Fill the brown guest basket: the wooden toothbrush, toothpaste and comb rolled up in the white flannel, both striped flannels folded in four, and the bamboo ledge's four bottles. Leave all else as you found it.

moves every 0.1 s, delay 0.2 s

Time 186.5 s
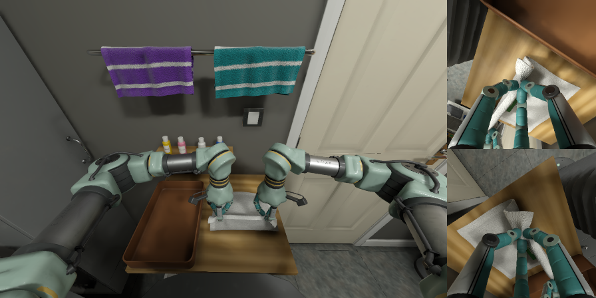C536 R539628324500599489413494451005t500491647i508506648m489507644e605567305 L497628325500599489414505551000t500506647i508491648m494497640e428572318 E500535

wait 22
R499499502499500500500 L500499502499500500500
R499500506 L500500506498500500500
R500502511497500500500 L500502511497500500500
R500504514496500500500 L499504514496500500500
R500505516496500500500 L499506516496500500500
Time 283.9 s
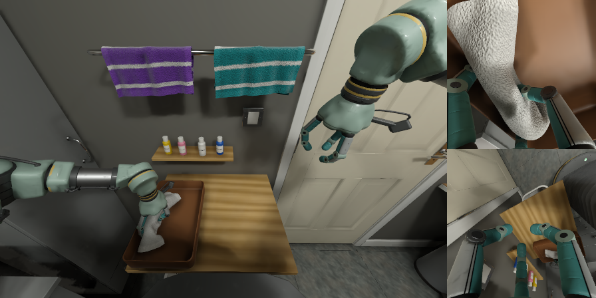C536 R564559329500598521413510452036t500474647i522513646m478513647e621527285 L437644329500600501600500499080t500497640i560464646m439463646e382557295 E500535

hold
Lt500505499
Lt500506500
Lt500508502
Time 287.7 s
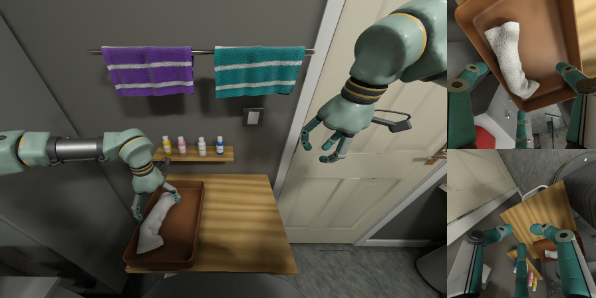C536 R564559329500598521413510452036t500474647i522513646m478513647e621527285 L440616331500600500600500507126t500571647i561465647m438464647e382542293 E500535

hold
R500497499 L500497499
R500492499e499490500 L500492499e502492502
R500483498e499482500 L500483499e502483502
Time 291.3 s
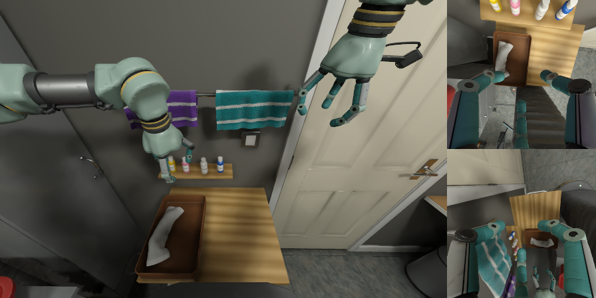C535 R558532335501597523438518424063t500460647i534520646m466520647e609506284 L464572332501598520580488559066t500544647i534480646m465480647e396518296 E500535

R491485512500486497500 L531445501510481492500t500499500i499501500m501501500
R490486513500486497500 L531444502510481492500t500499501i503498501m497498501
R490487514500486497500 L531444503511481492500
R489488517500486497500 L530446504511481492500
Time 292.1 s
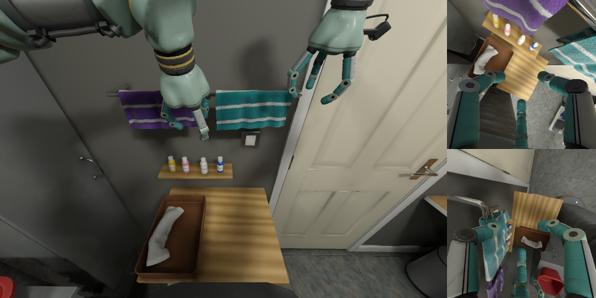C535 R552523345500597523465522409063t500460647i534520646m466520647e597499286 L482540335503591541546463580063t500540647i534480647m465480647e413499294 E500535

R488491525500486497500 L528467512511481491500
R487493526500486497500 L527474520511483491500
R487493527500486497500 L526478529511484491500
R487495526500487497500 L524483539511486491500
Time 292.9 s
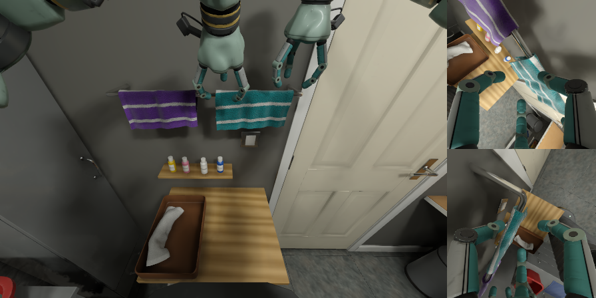C535 R545520360500598521492521403063t500460647i534520646m466520647e578495294 L498523349500581559510441580064t500540647i534480647m465480647e433492293 E500535

hold
hold
hold
hold
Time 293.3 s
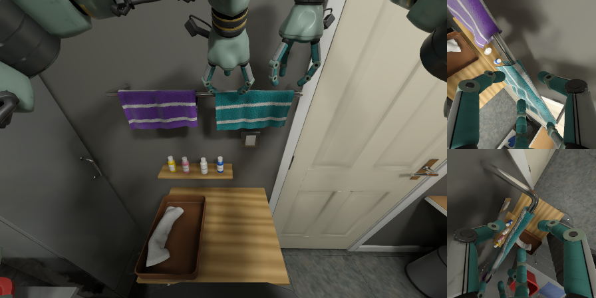C535 R544519364500598521499521402063t500460647i534520646m466520647e572495295 L502522358500577564501436577064t500540647i534480647m465480647e438493295 E500535

hold
hold
hold
L498499499
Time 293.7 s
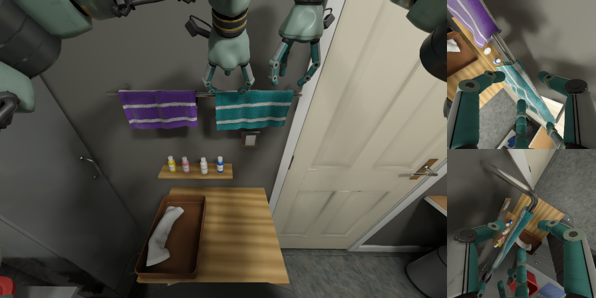C535 R543519364500598521499521402063t500460647i534520646m466520647e572495296 L502522359500577564501436577064t500540647i534480647m465480647e438494296 E500535

R499499498
hold
hold
hold
R499503497t500504500i497498500m503498500 L499502499t500496500i497502500m503502500
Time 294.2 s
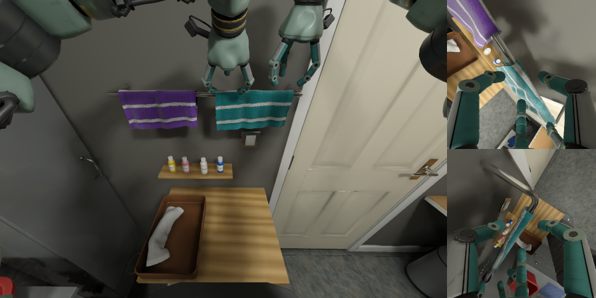C535 R543519364500598521499521402063t500460647i534520646m466520647e572495296 L502522359500577564501436577064t500540647i534480647m465480647e438494296 E500535

R499506496499500500500t500508499i490494498m510494498 L499505500t500496499i495503499m505503499
R499511495t500503500i497499500m503498500 L499510501i497502500m503502500
R499514495498500500500t500509498i489494497m511493497 L500513503t500495499i494504499m506503499
R499516497t500498501i503502501m497502501 L499515505t500500501i501500500m500500501
R499517498 L499515507t500501500m499500500
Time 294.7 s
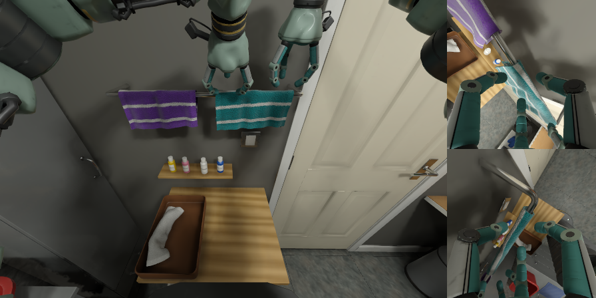C535 R543521364500598521499521402050t500466646i528516646m472516646e573496296 L502523359500577564501436577056t500536646i531482646m469482646e437494297 E500535

R499517500 L499514509t500502500
R499516501 L499513510t500501500
R499513502 L499510509
R499510501 L499507507
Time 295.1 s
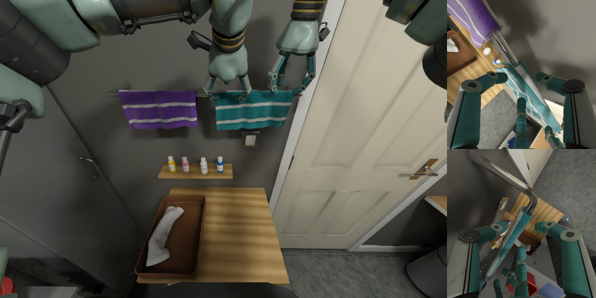C535 R543526363500598520499520402054t500464647i530518646m470518647e576498297 L502528361500577564501436577055t500536646i531482646m469482647e437497299 E500535

R499506500
hold
hold
hold
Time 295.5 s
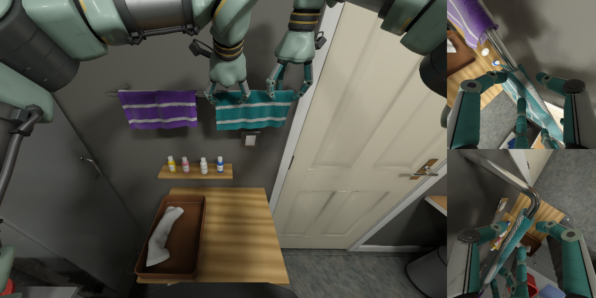C535 R543530364500598519499519402056t500464647i531518647m469518647e578500298 L502531364500577564501436577056t500536647i531482646m469482646e437499300 E500535

hold
hold
hold
hold
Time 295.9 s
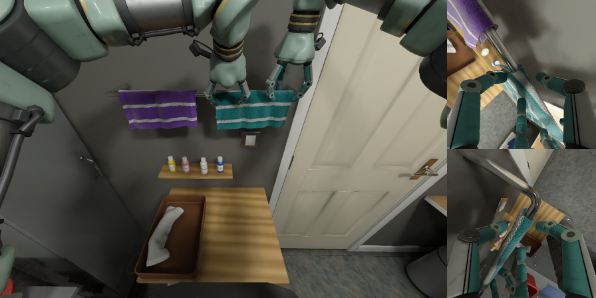C535 R543530364500598520499520402056t500464647i531518647m469518647e578501298 L502531364500577564501436577056t500536647i531482646m469482646e437499301 E500535

R499498498
hold
hold
hold
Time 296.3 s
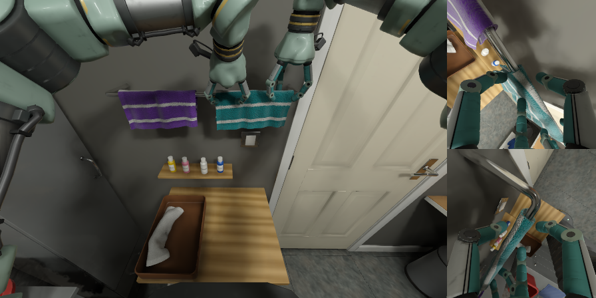C535 R543530364500598520499520402056t500464647i531518647m469518647e578501298 L502531364500577564501436577056t500536647i531482646m469482646e437499301 E500535

hold
hold
Rt500506500i496497500m504497500 Lt500495500i496502500m504502500
hold
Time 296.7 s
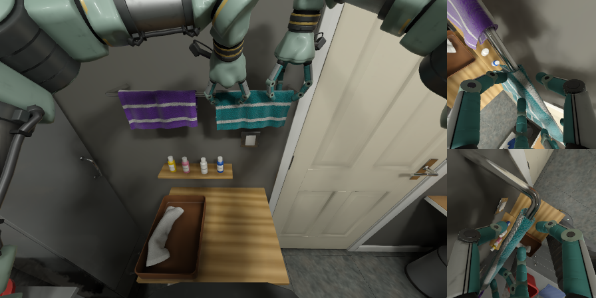C535 R543530364500598520499520402056t500464647i531518647m469518647e578500298 L502531364500577564501436577056t500536647i531482646m469482646e437499301 E500535

Rt500506500i496497500m504497500 Lt500495500m504502500
Rt500506500i496498500m505497500 Lt500495500i496502500m504502500
Rt500506500i496498500m505498500 Lt500495500m504502500
Rt500506500i496498500m505498500 Lt500495500i496502500m504502500
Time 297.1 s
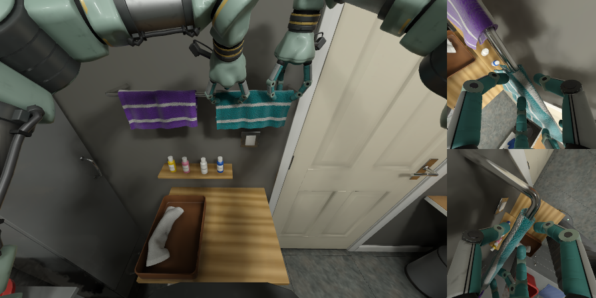C535 R543530364500598520499520402047t500469647i528516647m472516647e578500298 L502531364500577564501436577049t500532647i528484646m472484646e437499301 E500535

Rt500506500i496498500m505497500 Lt500495500i496502500m504502500
Rt500507499i496498500m504497500 Lt500495500m504502500
Rt500507499i496498500m504497500 Lt500495500i496502500m504502500
Rt500503499i496498500m505497500 Lt500495500i497502500m504502500
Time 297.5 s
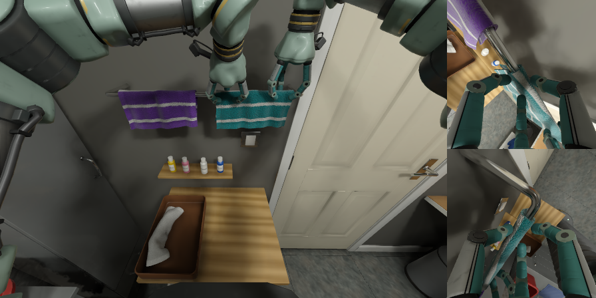C535 R543530364500598520499520402035t500475648i523513647m478513647e578500298 L502531364500577564501436577038t500525647i524486646m476486646e437499301 E500535

Ri496497500m505497500 Lt500494499i496502500m504503500
Ri496497500m505497500 Lt500496499i496503500m504503500
Ri495497500m506496500 Lt500498499i496503500m504503500
Ri495497500m506496499 Li496503500m505503500
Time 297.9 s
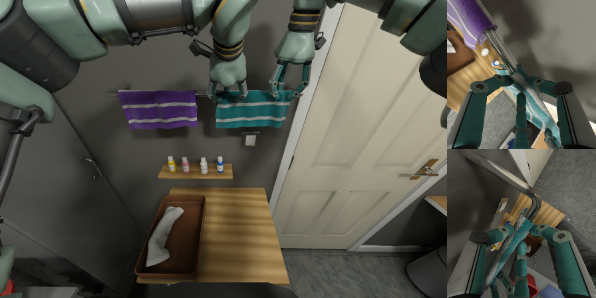C535 R543530364500598520499520402028t500476648i519511647m482511647e578500298 L502531364500577564501436577030t500522648i521488646m481488647e437499300 E500535

Ri495497500m507496499 Li496503500m505503499
Ri495496499m507495498 Li496503500m506504499
Ri494496499m507495499 Li495504500m506504499
Ri494496499m507495499 Li495504499
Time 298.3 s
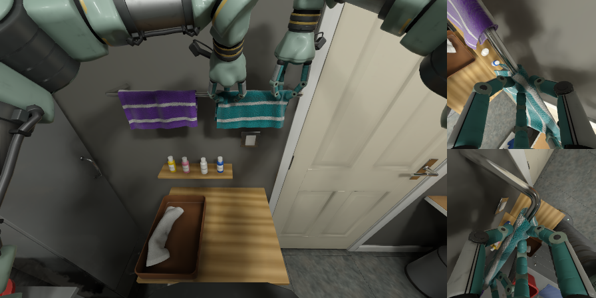C535 R543530364500598520499520402023t500475648i515509648m487509648e578500298 L502531364500577564501436577026t500524648i517489647m484490647e437499300 E500535

Ri494495499m502497498 Li494505499m506504499
Ri494495499 Lt500497499i494505499m507505499
Ri493495499
Ri493494498 Li494506499m502503498
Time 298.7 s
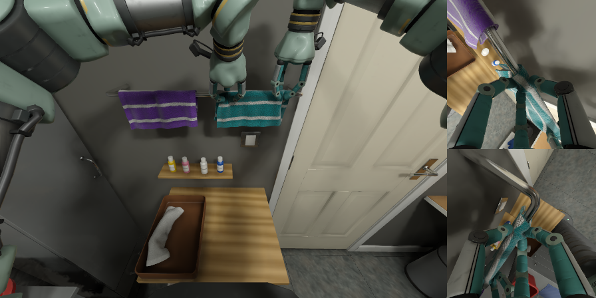C535 R543530364500598520499520402019t500474648i511508648m489508649e578500298 L502531364500577564501436577021t500524648i513491647m487491648e437499301 E500535

Ri492493498 Li494506499
Rt500508497i493493495m507495496 Lt500495498i496505497m507505496
Rt500512496i489490492m512493494 Lt500491497i492508494m512508495
Rt500516494i485488489m516490491 Lt500487495i488510491m516511492
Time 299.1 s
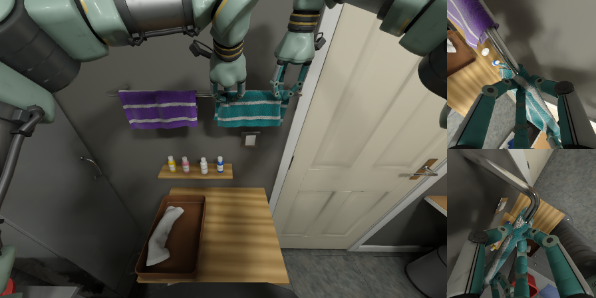C535 R543530365500598520499520402018t500474648i508507649m488508648e578500299 L502531364500577564501436577019t500525648i510491649m488492648e437499301 E500535

Lt500487495i487511491m516511491
hold
Lt500487495
hold
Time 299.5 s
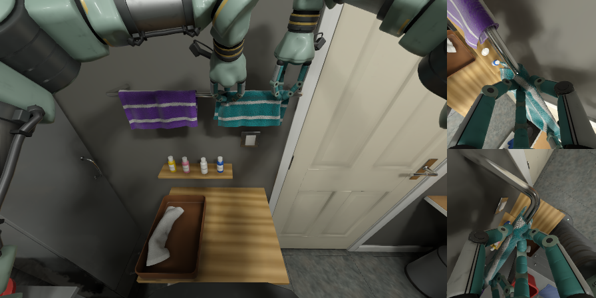C535 R543530365500598520499520402016t500475648i507507648m489507647e578501299 L502531364501577564501436577016t500524647i509492648m490493648e437499301 E500535

hold
hold
hold
hold
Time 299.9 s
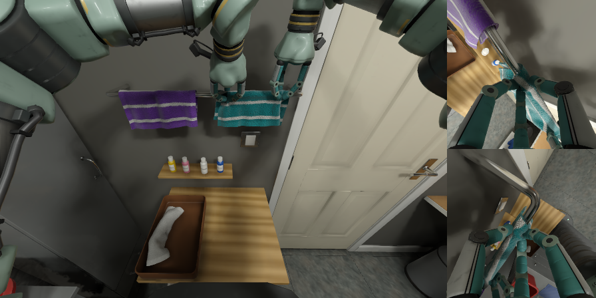C535 R543530365500598520499520402016t500475648i507507648m489507647e578501299 L502531364501577564501436577016t500523647i509492648m490493648e437499301 E500535

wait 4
Rt500519492i480485485m521488487 L499499500t500483492i482514486m520514486
R500497498t500521491i478484483m522487485 L499498500t500481492i480515485m522515485
Rm523486485 L499497499t500481491m522515484
R500495498 L498497499
Rt500521490i478484483 L498497499t500482492
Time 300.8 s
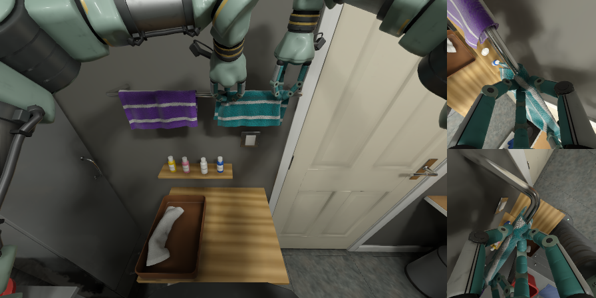C535 R543530365500598520499520402015t500475648i506507648m489507647e578501299 L502531364501577564501436577015t500523647i509492647m491493647e437499301 E500535

R499494498 L498497499
R499494498m522487485 L498498500
R499495499 L498498500t500487494
R500499501t500512495
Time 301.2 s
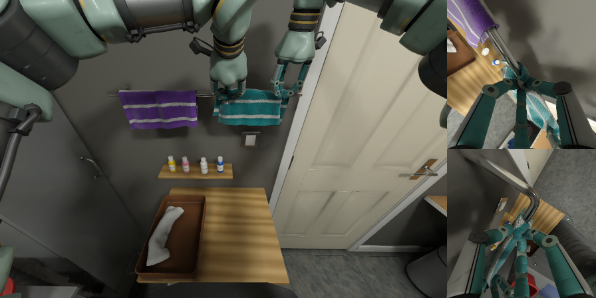C535 R543529364500598520499520402014t500476648i506506648m489506647e578500299 L502530363501577564501436577010t500518645i509494647m491495647e437498300 E500535

L498499502
R500498501 L498498501
L498497501
R500498500 L498497500
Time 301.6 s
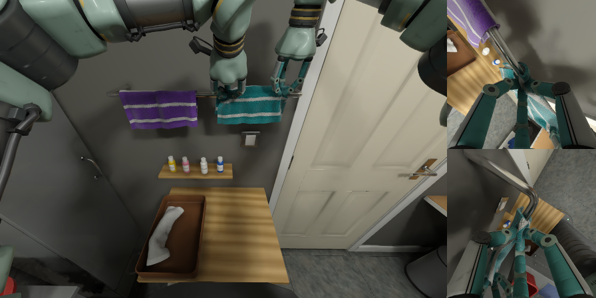C535 R547529364500598520498520402006t500485644i506503647m489503646e580500298 L506531363501577564502436577007t500515644i509496646m491497646e441499301 E500535

R500497500 L498496500
hold
R499496500 L498496500
L498496499
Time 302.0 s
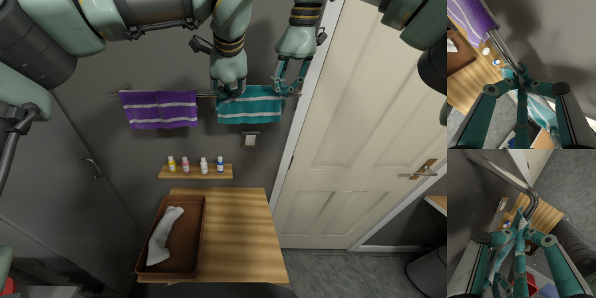C535 R547528364500598519498519402006t500485645i506503647m489503646e579500297 L506530363501577564502436577007t500515644i509496646m491497646e441499301 E500535

R500496499 L498495498
R500496499 L498495498m522510486
R500495499 L498495497
R500493498 L499494496
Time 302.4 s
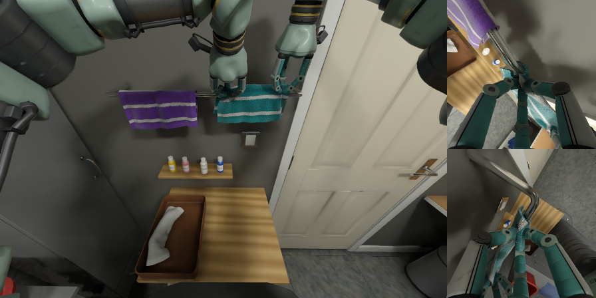C535 R543527364500598519499519402006t500485645i506503647m489503646e575499298 L502529363501577564501436577007t500515644i509496646m491497646e437497300 E500535

R500492497 L499493494
R499490496t500512494 L499491493
R499490496 L499491492
R499492496
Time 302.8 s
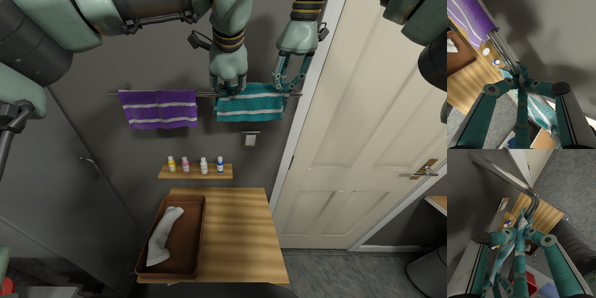C535 R543525364500598519499519402006t500485645i506503647m489502646e575498297 L502527362501577564501436577006t500515644i509497646m491498646e437497298 E500535

hold
hold
hold
R500499499
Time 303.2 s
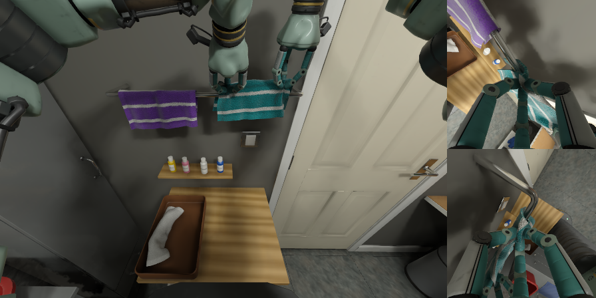C535 R543523364500598520499520402006t500485645i506503647m489502646e573496296 L502525360500577564501436577006t500515644i509497646m491498646e437495297 E500535

hold
hold
L498498498
hold
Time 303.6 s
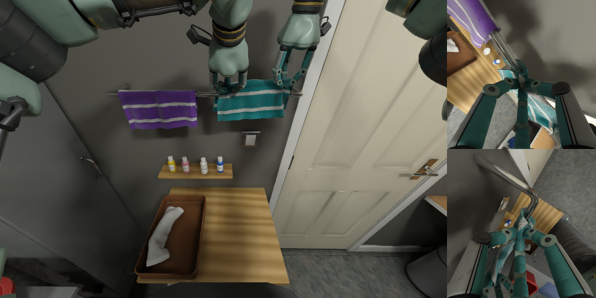C535 R543523364500598519499519402006t500485645i506503647m489502646e573496296 L502525360500577564501436577006t500515644i509497646m491498646e438495297 E500535

hold
hold
hold
hold
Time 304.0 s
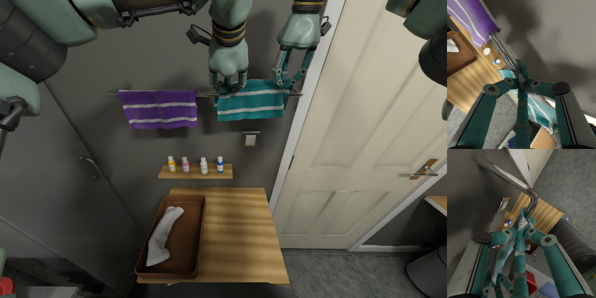C535 R543523364500598520499520402006t500485645i506503647m489502646e573496296 L502525360501577564501436577006t500515644i509497646m491498646e437495297 E500535

hold
R499492492501500500500 L499490497497500500500
R499485486502500499500 L499480494493500500500
R498474476504500500500 L499467488488500500500
R499467466505500500500 L500458481484500500500
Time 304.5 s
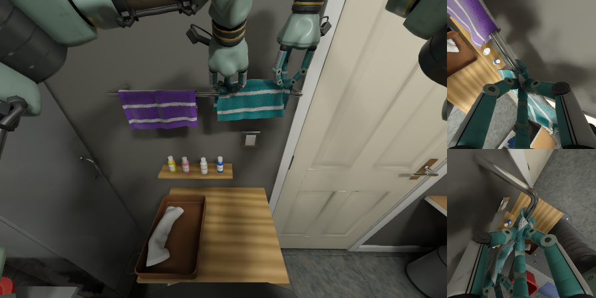C535 R543523364500598520499520402006t500485645i506503647m489502646e573496296 L502525360501577564501436577006t500515644i509497646m491498646e438495297 E500535

R499464457504500500500 L500456470482500500500
R500465452 L501460461482500500500
R500475451 L501471455483500500500
R499487452498500500500 L500485454483500500500
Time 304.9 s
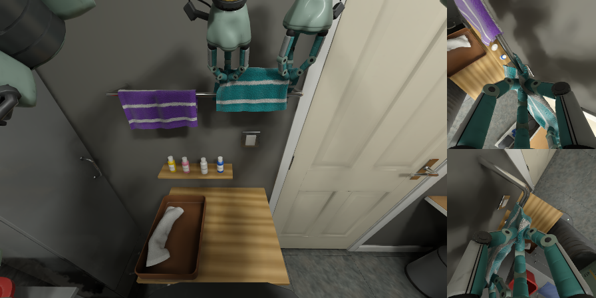C535 R543514356500597524499524403006t500485645i506502647m489502646e577491290 L502515356500585552501448585006t500515644i509497646m491497646e445490292 E500535

R499507455497500500500 L499506456484500500500
R499525459495500500500e534514497 L499525459485500500500
R500540465494500500500 L499540465486500500500
R500548470494500500500 L499548470487500500500
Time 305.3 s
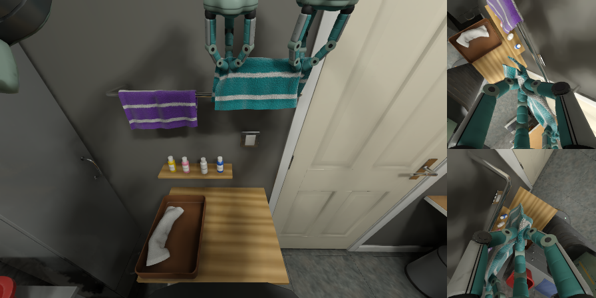C535 R547510341501597524498524403006t500485645i506502647m489502646e586488281 L506510342501593536502464593006t500514644i509497646m491497646e452486287 E500535

R500550475495500500500 L499550476489500500500
R500550479496500500500 L499550479491500500500
R500550482496500500500 L499550482494500500500
R500550484496500500500 L499550484495500500500
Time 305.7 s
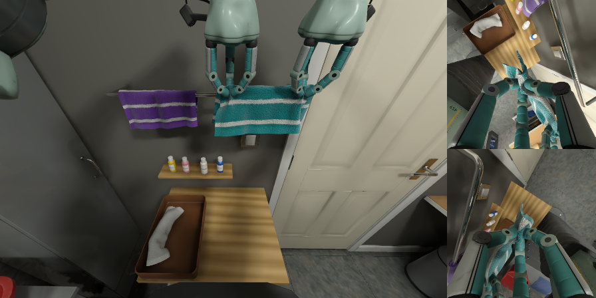C535 R543522332501598519499519402006t500485645i506503647m489502646e594494284 L503522333500597523501477597006t500514643i509497646m491497646e442488291 E500535

R500552486 L499552486496500500500
R500553488497500500500 L499553488496500500500
R500554489497500500500 L499555489496500500500
R500555490496500500500 L499555490495500500500
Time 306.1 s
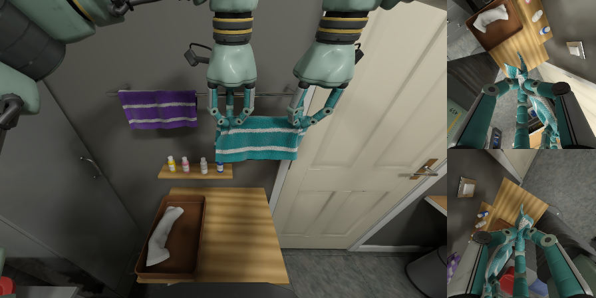C535 R544538327501599515499515401006t500485644i506503647m489502646e601504288 L503538328500599517501483599006t500514643i509497646m491497646e437496298 E500535

R500555490 L499556490495500500500
R500556491497500500500 L499556491495500500500
R499556491497500501500 L499556491496500500500
R499555491497500501500 L499555491496500500500
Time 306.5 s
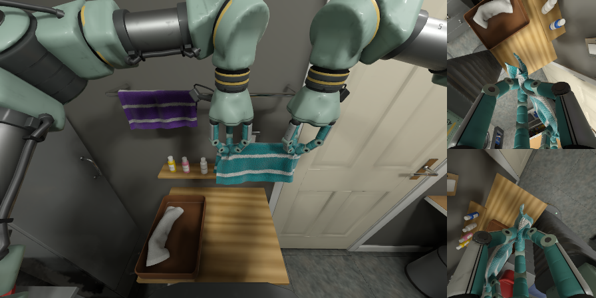C535 R544555324501599512499512401006t500485644i506503647m489502646e606514292 L503555325500599513501487599006t500514643i509497646m491497646e434506305 E500535

R499555492497500500500 L499555491497500500500
R500554492497500500500 L499554491497500500500
R500554491 L498554491497500500500e499541517
R500554491498500500500 L498554491
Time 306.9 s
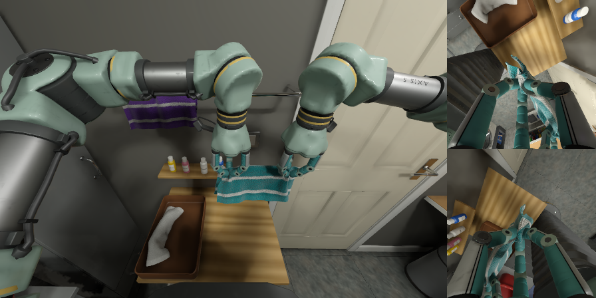C535 R544572322500600509499509400006t500485644i506503647m489502646e609525296 L503572323500600508501492600006t500514643i509497646m491497646e433516311 E500535

R499554491498500500500 L498554491498500500500
R499554492498500500500 L499554492498500500500
R499554492498500500500 L499554492498500500500
R500554492498500500500 L499554492498500499500
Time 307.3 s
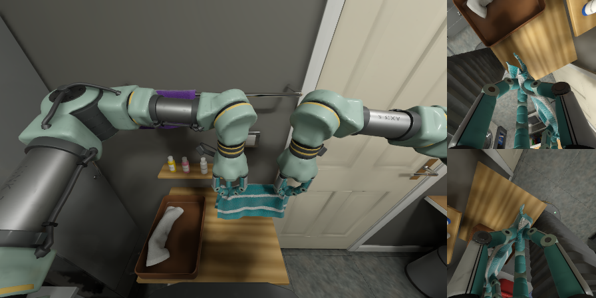C535 R544589320501600506499506400006t500485644i506503647m489502646e611536298 L503589320500600506501494600006t500514643i509497646m491497646e433528316 E500535

R500554493498500500500 L499554492498500500500
R500554493 L499554492498500500500i479510486
R499553493498500500500 L499554493498500500500
R499553493 L498554493
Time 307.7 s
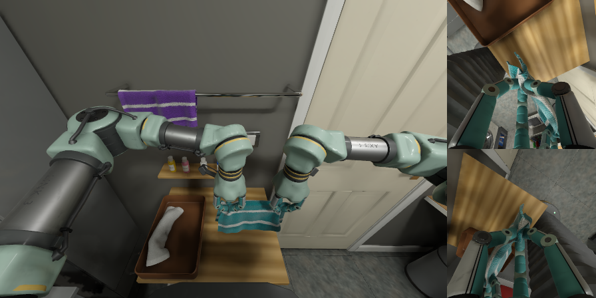C535 R545606318501600504499504400006t500485644i506503647m489502646e612547300 L503606318500600504501496600006t500514643i509497646m491497646e434540319 E500535

R499550494498500500500 L498551494498500499500
R499547495 L498547494
R499538496 L499538495
R499530497 L499529496499500500500
